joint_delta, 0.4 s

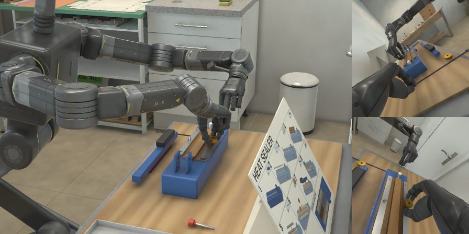R joints 107 43 -100 90 111 -42 -22, 589 -110 102, 6 11 -99, 48 87 12, 25, tips 14 25 125, 24 66 125, 6 65 126, -10 43 56, -22 42 51. L joints 81 26 -57 49 120 -87 -81, 603 119 69, -6 -37 -93, 15 91 -38, 0, tips 13 -42 124, 24 -48 125, 6 -53 125, -10 -42 60, -22 -41 54. Torso joints 174. Base. Camera 736 -1505 753, -16 91 -39, 98 17 -1

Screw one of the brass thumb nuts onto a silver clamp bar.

R499479492512491558525523t501489500i500511500m500512499r500497508l501498505 L500499500497500499498500t501496499i500499500m500501499r500500499l501500500 B500500500
